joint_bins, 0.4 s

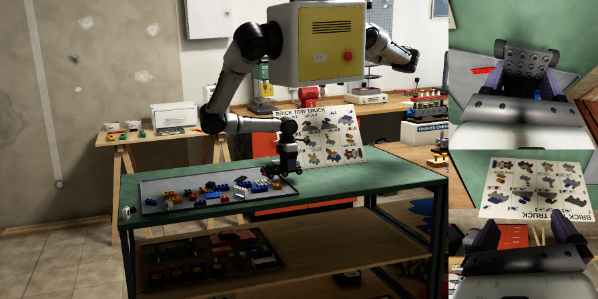R joints 29 68 -29 136 78 -105 55, 345 -335 1205, 0 0 -100, 0 100 0, 94. L joints 39 16 -105 108 34 -83 5, 213 -8 896, 0 0 -100, -99 14 0, 63. Torso joints 565. Camera -1247 892 1436, 89 -37 -26, -40 -92 -6

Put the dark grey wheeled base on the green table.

128 128 128 128 128 128 128 255 111 82 124 92 122 119 132 144 128
